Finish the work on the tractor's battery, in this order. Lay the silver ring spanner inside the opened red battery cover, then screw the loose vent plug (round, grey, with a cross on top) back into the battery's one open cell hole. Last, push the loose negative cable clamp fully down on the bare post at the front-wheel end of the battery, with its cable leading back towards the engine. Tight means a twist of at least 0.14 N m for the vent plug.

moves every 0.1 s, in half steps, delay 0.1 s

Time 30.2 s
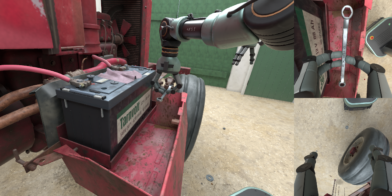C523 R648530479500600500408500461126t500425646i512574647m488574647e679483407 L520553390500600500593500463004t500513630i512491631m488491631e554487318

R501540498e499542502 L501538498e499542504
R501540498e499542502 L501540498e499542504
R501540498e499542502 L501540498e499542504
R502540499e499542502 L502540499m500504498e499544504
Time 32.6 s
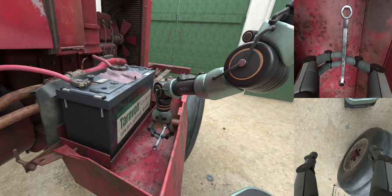C523 R648552479500600500408500461126t500425646i512574647m488574647e679506407 L520608390501600500593499463004t500512630i512491631m488491631e559511332

L501524498
L500520500
L501520498
L502518501
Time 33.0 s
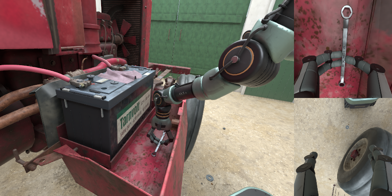C523 R648552479500600500408500461126t500425646i512574647m488574647e679506407 L520615390501600500593499463004t500512630i512491631m488491631e558510338

hold
L500500500
hold
hold
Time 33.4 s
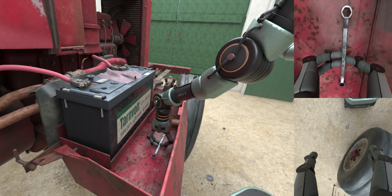C523 R648552479500600500408500461126t500425646i512574647m488574647e679506407 L520618390500600500593500463004t500512630i512491631m488491631e558509341

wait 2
Lt500497498i500503498m500502499
Lt500499500i500501500m500501500
Lt500502500i500498500m500498500
Lt500503500i500497500m500497500
Lt500505500i500494500m500494500
Lt500506500i500492500m500492500
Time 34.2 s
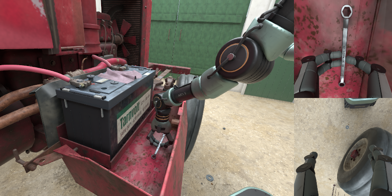C523 R648552479500600500408500461126t500425646i512574647m488574647e679506407 L520618390500600500593500463010t500515630i512488631m488488631e558510341

hold
hold
hold
hold
hold
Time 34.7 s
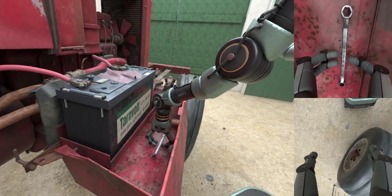C523 R648552479500600500408500461126t500425646i512574647m488574647e679506407 L520618390500600500593500463021t500520630i512482631m488482631e557509341

hold
R502494499 L502494499
R502480499e499482502 L502480499e499484502
R501462498e499464502 L501462498e499464502
R501452498e499454502 L500450500e499454502
R501450498e499454502 L501450498e500456500
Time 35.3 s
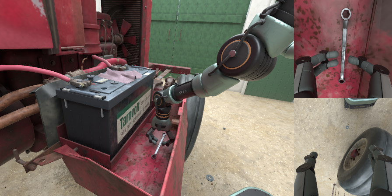C523 R648548479500600500408500461126t500425646i512574647m488574647e679503407 L520614390500600500593500463021t500520630i512482631m488482631e558506340

R502458499e499458502 L501458498e498456506
R502472499e500466500 L501472498e497464512
hold
hold
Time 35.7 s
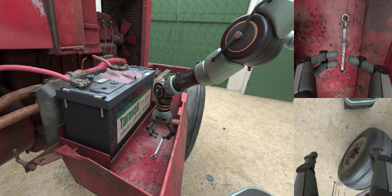C523 R648539479500600500408500461126t500425646i512574647m488574647e679494407 L520606390500600500593500463021t500520630i512482631m488482631e558498340

hold
hold
hold
L501478498t500506500i500494500m500494500
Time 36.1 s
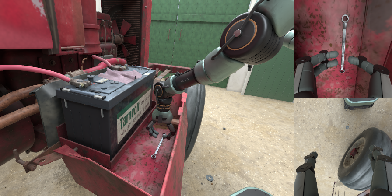C523 R648539479500600500408500461126t500425646i512574647m488574647e679494407 L520606390500600500593500463021t500520630i512482631m488482631e558497340

L500456500t500508500i500492500m500492500
R501498498 L500428500m500493499
L502406499t500503500
L502384499
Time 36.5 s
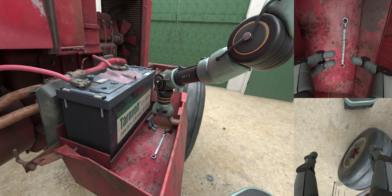C523 R648539479500600500408500461126t500425646i512574647m488574647e679494407 L520593390500600500593500463035t500527630i512474631m488474631e559500329

L501368498
L502362499
L513348497t500506500
L507352498t500502500
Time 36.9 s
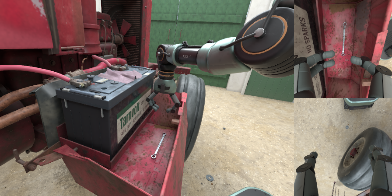C523 R647539479501600500408501461126t500425646i512574647m488574647e679494407 L519568390500600500593500463035t500526630i512474631m488474630e556499320

L500356500
L480362499498496499500
L456372494498494499500
L426392488501492498500
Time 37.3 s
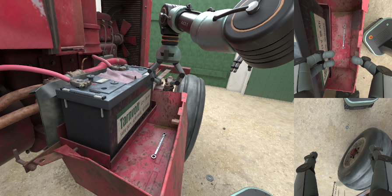C523 R648539479500600500408500461126t500425646i512574647m488574647e679494407 L516536389500600500594500465037t500528630i512474631m488474630e541491315

L403404482500490500500
L392432477500486500500
L391458474500486500500
L388478471500486500500
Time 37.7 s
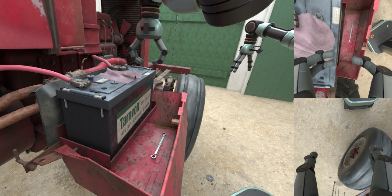C523 R648539479500600500408500461126t500425646i512574647m488574647e679494407 L497522386500600500596500472037t500528630i512474631m488474630e527478312

L388490471500486500500
L390500470499486502500
L390504470499488502500
L396506472501490502500
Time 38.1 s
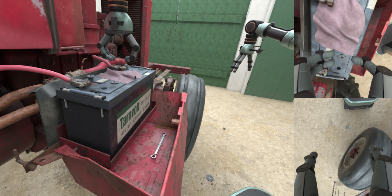C523 R648539479501600500408500461126t500425646i512574647m488574647e679494407 L470521379501600500599499483037t500528630i512474631m488474630e518468316

L404506474501492502500
L425506478499494502500
L450504484499496502500
L477502494499498504500
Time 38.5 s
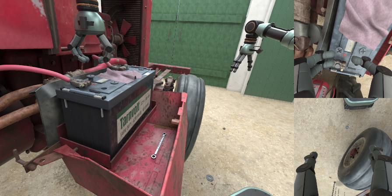C523 R648539479501600500408500461126t500425646i512574647m488574647e679494407 L453523374501600500599499488037t500528630i512474631m488474630e516465325

hold
L502496499
hold
hold
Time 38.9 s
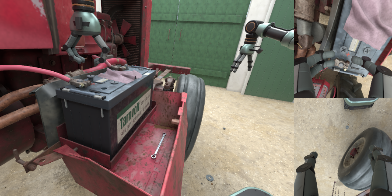C523 R648539479501600500408500461126t500425646i512574647m488574647e679494407 L452523374499600500599501488037t500528630i512474631m488474630e516465326

hold
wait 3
L506496500
hold
hold
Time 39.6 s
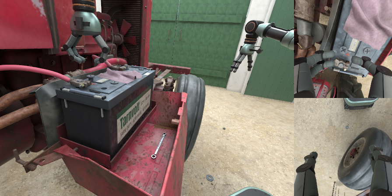C523 R648539479501600500408500461126t500425646i512574647m488574647e679494407 L452523374499600500599501488037t500528630i512474631m488474630e516465326

L503498497
hold
L502508499
L502520501
L504528501
L504530501
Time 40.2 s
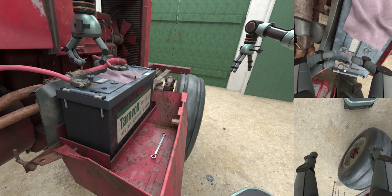C523 R648539479501600500408500461126t500425646i512574647m488574647e679494407 L452525374499600500599501488037t500528630i512474631m488474630e517466326

L504526501500500500500
L502520501
L502516499
L502514499
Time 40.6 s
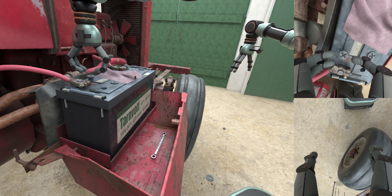C523 R648539479501600500408500461126t500425646i512574647m488574647e679494407 L452531375500600500599500488037t500528630i512474631m488474630e518467329

L502508499
hold
hold
hold
